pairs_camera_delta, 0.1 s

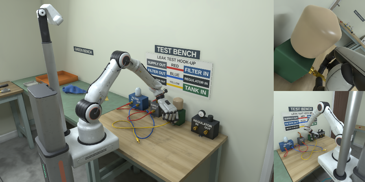R 240 238 1654, -2 95 32, 70 24 -67, 0, tips 24 52 154, 27 82 155, 9 64 89, -14 61 79, -31 60 72. Base. Camera 874, -3 -93 -37

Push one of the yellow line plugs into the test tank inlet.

position x=+4 y=-4 z=+4 rotation rx=+0.0 ry=-0.1 rz=+0.0 thumb thumb_x=+2 thumb_y=+13 thumb_z=-6 index index_x=+1 index_y=-12 index_z=-6 middle middle_x=+0 middle_y=-1 middle_z=+1 ring ring_x=+0 ring_y=+0 ring_z=-1 little little_x=+1 little_y=-1 little_z=+1 | base forward=+0 left=+0 turn_left=+0.0
